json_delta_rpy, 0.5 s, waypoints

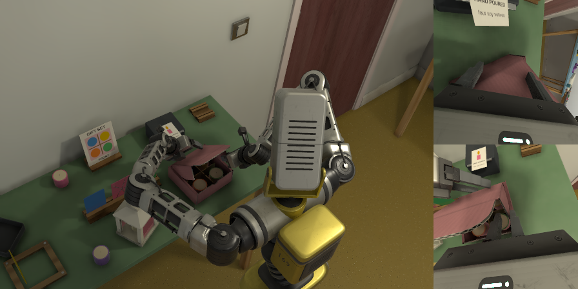R 413 -101 135, 67 5 -74, 2 -100 -5, 19. L 540 -22 83, 6 -65 -76, -36 -72 59, 92. Base. Camera -432 717 1592, 48 -43 -76, -60 -80 7

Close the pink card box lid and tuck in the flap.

{"right": {"position": {"x": -16.5, "y": -13.2, "z": 20.3}, "rotation": {"roll": -1.5, "pitch": 6.4, "yaw": 2.3}, "grip": 0.13}, "left": {"position": {"x": -2.6, "y": 0.2, "z": -2.6}, "rotation": {"roll": 0.6, "pitch": 0.0, "yaw": -0.5}}}
